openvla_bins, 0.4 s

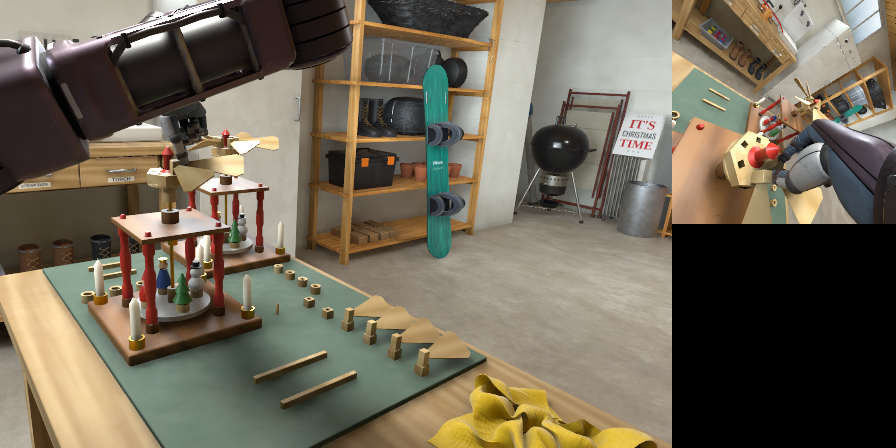R -245 -105 811, 11 92 37, -18 -35 92, 2, tips 13 29 105, 14 50 106, 6 38 55, -9 35 48, -18 34 44. Base. Camera 422, 6 -96 -26

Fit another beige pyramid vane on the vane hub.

128 128 128 128 128 128 34 127 122 128 127 134 128 128 128 130 128 127 130 128 127 129 128 128 128
